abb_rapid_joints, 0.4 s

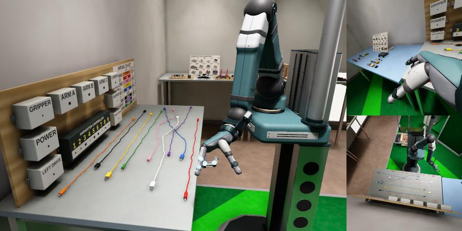R joints -56 29 142 -54 68, 313 434 131, -11 82 -56, 99 14 0, 72, tips 15 -12 123, 16 105 124, 6 43 75. Torso joints 635. Base. Camera 380 1036 491, 9 -95 -31, -100 -9 -1
MoveAbsJ [-55.6,28.6,141.7,-53.7,68.1], vmax, fine, tool0;
g_MoveTo 71.8;
Set_thumb [15.2,-12.3,123.0];
Set_index [15.8,105.4,123.9];
Set_middle [6.2,43.5,74.7];
Set_torso [634.9];
Set_base [0.0,0.0,0.0];

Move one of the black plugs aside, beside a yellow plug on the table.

MoveAbsJ [-55.5,28.6,141.7,-53.6,68.1], vmax, fine, tool0;
Set_thumb [15.0,-12.0,123.1];
Set_index [15.8,105.6,124.2];
Set_middle [6.1,43.6,74.2];
Set_base [0.0,0.0,-5.8];
